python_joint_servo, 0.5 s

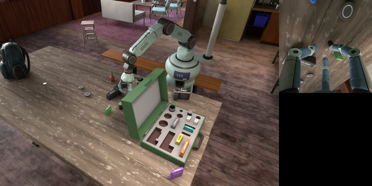R joints 36 48 67 10 48 -23, 538 -388 129, 17 -6 -98, 93 -31 18, 42, tips 0 -29 147, 25 14 147, -25 15 146. Torso joints 275. Base. Camera 1558 -65 921, -78 -17 -60, -23 97 1
arm.servo_j([0.632, 0.841, 1.175, 0.183, 0.845, -0.410])
arm.gripper.move(0.042)
arm.move_thumb(0.000, -0.029, 0.147)
arm.move_index(0.025, 0.014, 0.147)
arm.move_middle(-0.025, 0.015, 0.146)
torso.move(0.275)
base.move(0.000, 0.000, 0.000)

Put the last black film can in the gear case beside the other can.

arm.servo_j([0.626, 1.030, 0.904, 0.187, 0.885, -0.396])
arm.move_index(0.026, 0.015, 0.147)
arm.move_middle(-0.025, 0.015, 0.147)
